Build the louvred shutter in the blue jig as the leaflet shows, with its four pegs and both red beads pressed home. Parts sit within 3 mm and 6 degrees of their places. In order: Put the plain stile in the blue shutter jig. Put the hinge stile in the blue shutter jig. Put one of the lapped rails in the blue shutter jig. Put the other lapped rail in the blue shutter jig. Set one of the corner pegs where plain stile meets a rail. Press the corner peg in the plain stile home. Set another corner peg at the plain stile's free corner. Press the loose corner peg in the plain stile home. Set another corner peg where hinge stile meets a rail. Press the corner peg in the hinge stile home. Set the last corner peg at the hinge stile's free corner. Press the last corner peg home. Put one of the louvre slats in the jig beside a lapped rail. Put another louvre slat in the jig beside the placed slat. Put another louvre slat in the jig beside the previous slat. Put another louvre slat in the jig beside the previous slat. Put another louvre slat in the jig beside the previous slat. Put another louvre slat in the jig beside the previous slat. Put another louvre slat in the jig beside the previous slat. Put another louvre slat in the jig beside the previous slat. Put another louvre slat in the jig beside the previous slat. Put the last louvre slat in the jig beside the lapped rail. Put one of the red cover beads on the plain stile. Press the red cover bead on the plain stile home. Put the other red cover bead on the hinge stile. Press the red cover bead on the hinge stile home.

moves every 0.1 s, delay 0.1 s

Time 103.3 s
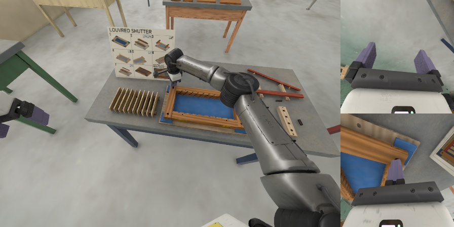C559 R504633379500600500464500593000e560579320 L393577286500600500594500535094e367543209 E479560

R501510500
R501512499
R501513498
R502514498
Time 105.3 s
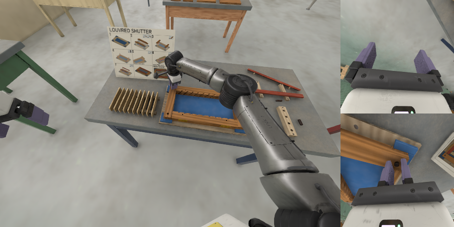C559 R504636379500600500465500594020e560580320 L393577286500600500594500535094e367543209 E479560

R500507500500500500488
hold
hold
R500500500
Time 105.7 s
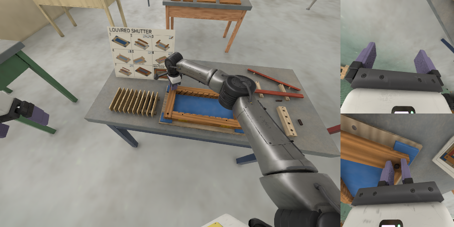C559 R504638379500600500465500594020e559581320 L393577286500600500594500535094e367543209 E479560

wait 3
R500499500500500500497
R500498500500500500497
R500497500500500500497
R500496501500500500497
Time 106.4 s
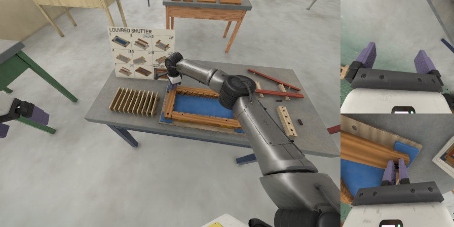C559 R504638379500600500465500594011e559581320 L393577286500600500594500535094e367543209 E479560

R500497501500500500497
R500498500500500500497
R500498500500500500497
R500498500500500500497
hold
R500499501
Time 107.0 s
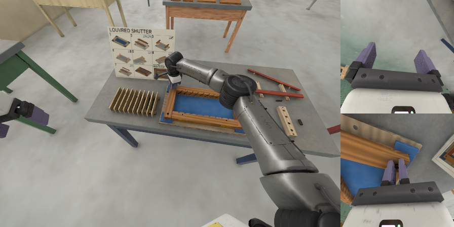C559 R504637379500600500465500593011e560581320 L393577286500600500594500535094e367543209 E479560

R500499501500500500497
hold
R500499500500500500510
R500501500
R500503500
hold
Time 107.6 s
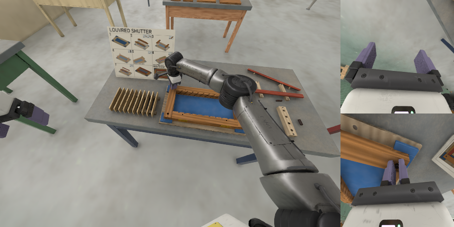C559 R504637379500600500465500594016e559581320 L393577286500600500594500535094e367543209 E479560

R500501500
R501494500
R502486500
R511479499500502500500
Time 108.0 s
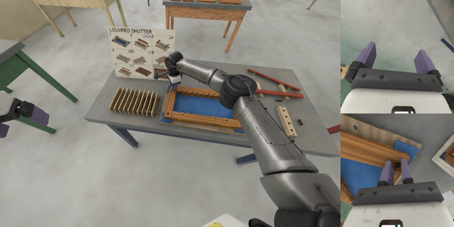C559 R504636379500600500465500594021e560581320 L393577286500600500594500535094e367543209 E479560

R522476497500504499500
R540481495501511496500
R553488494501518494500
R558496493502526493500
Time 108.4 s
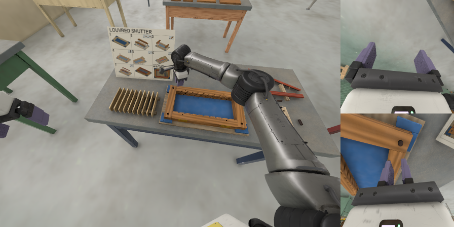C559 R516627377504600501475500597021e570576320 L393577286500600500594500535094e367543209 E479560

R556499493504531492500
R552501494505533491500
R549502494506533490500
R548502495508534491500
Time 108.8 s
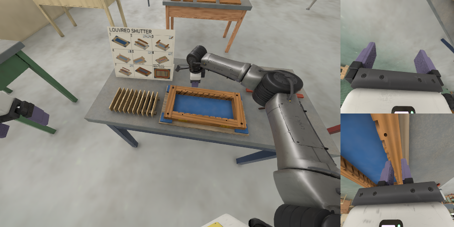C559 R539627375516599503519494598021e589574317 L393577286500600500594500535094e367543209 E479560

R549502494509533491500
R549502494510533491500
R548501494511533491500
R548501495513532492500
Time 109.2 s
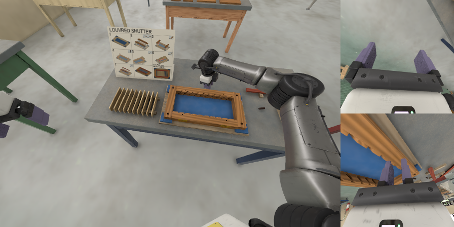C559 R560628372531595505561477576021e601573313 L393577286500600500594500535094e367543209 E479560

R549502495514531492500
R549502494515531492500
R548501494516531492500
R547501495517530492500
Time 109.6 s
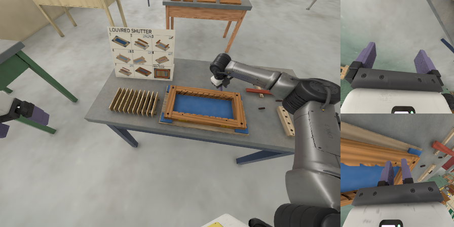C559 R580628370544589507583456535021e612574307 L393577286500600500594500535094e367543209 E479560

R548501495518529492500
R548501494519529493500
R548501494520528493500
R548501494522527493500
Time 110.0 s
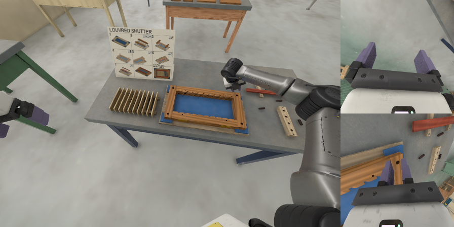C559 R600629367557582508582445485021e622575301 L393577286500600500594500535094e367543209 E479560

R548501494523527493500
R548501494523526493500e518498483
R548500495524525493500
R548500495525524493500
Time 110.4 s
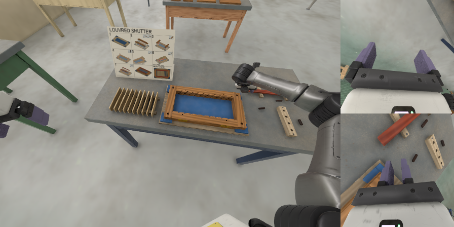C559 R621629365568572510562450439021e629575294 L393577286500600500594500535094e367543209 E479560

R548501494526523493500
R548501494527521493500
R548500494528520494500
R553501494528519495500
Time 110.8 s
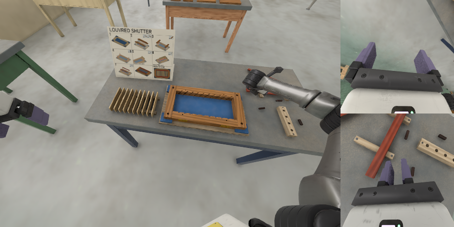C559 R641629362579561511532475409021e636576287 L393577286500600500594500535094e367543209 E479560

R558503493527518495500
R557507493521514495500
R550512494514508497500
R535515496508504498500
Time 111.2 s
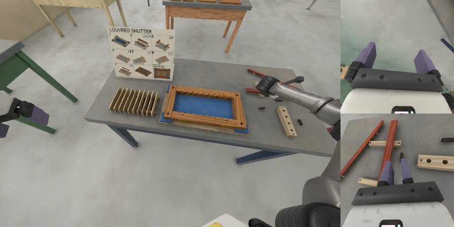C559 R664631359585551511509507401021e640576281 L393577286500600500594500535094e367543209 E479560

R520514497
R507509500501500500500
R502504500
hold
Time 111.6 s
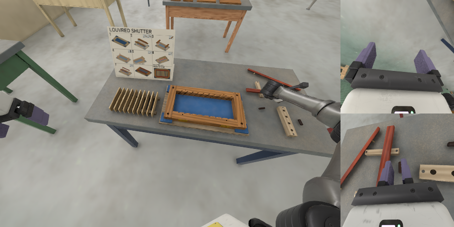C559 R672636358586550512507512401021e641578280 L393577286500600500594500535094e367543209 E479560

hold
hold
R501504500500503500500
R504509501500505500500
R505514501500507500500
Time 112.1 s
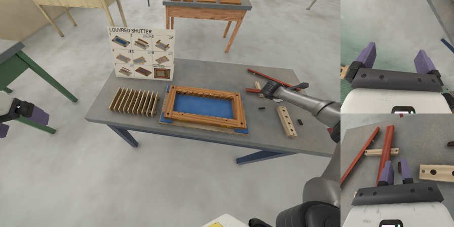C559 R672637358586550511505512401021e641578280 L393577286500600500594500535094e367543209 E479560

R505517500500507500500e488507515
R503516500500505500500
R502512500500503500500
R501507500
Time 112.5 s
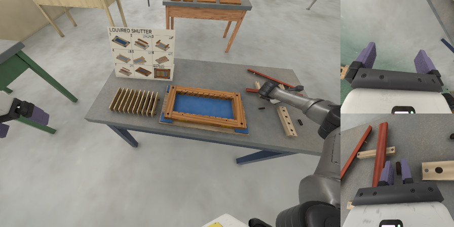C559 R674643359587549503496513401021e636581285 L393577286500600500594500535094e367543209 E479560

hold
hold
R500500500500500500488
R500500500
hold
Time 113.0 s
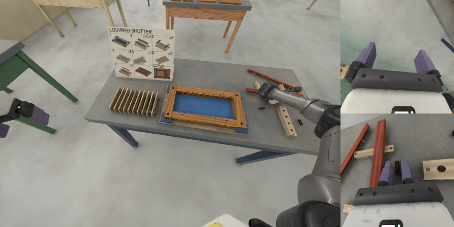C559 R675645359587550502495512401021e635582286 L393577286500600500594500535094e367543209 E479560

hold
R500500500500499500496
hold
R500500500
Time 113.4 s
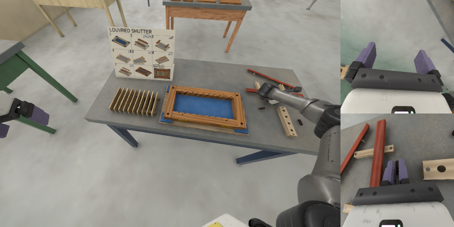C559 R675645359587549502496512401011e635582286 L393577286500600500594500535094e367543209 E479560

hold
hold
R499493500
R497485500500500501500
R489478500500500506500
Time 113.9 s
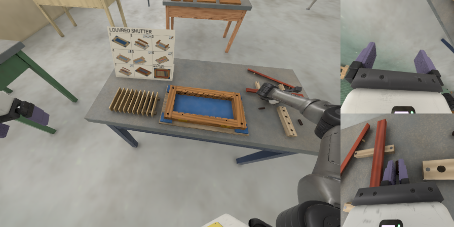C559 R674644359587549503496512401011e636582286 L393577286500600500594500535094e367543209 E479560

R479476501501500511500
R467481502501500520500
R458489502502499529500
R453493503502499534500
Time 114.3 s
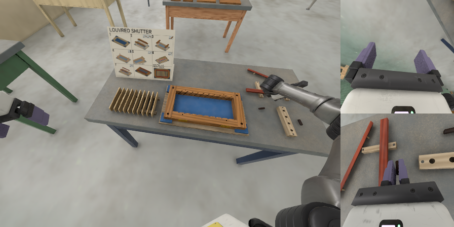C559 R666635359578563504494513401011e640577282 L393577286500600500594500535094e367543209 E479560

R452495503502499536500
R451495503501500537500
R450495503501500537500
R450494503501500537500
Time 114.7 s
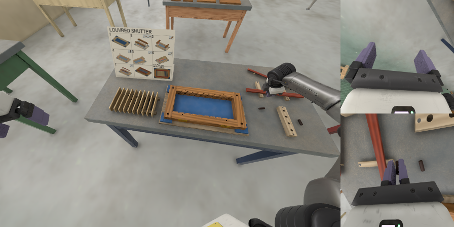C559 R646633360538592507489512401011e642573278 L393577286500600500594500535094e367543209 E479560

R451493502501500537500
R451493502500500537500
R450492502500500536500
R452495503500500531500
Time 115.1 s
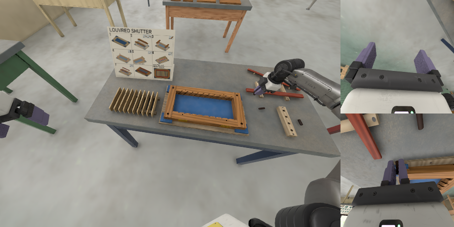C559 R626630361487599508485506401011e643573277 L393577286500600500594500535094e367543209 E479560

R457499502500500525500
R468505502500500516500
R480509501500500509500
R491507500
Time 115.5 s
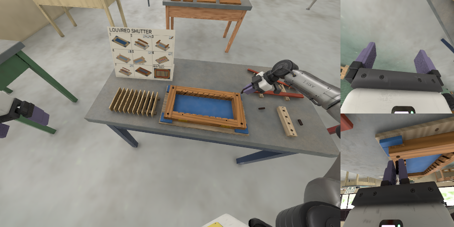C559 R608629362453588508484501401011e642575279 L393577286500600500594500535094e367543209 E479560

R498503500
hold
hold
hold
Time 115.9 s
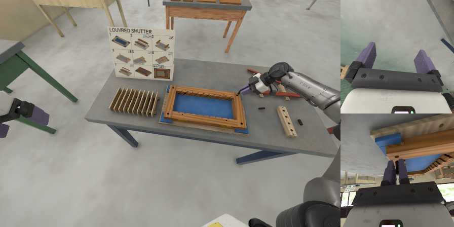C559 R606631362451587508484500401011e641575279 L393577286500600500594500535094e367543209 E479560

R500504500
R500507501
R500509501501500500500
R500509500
R500508500
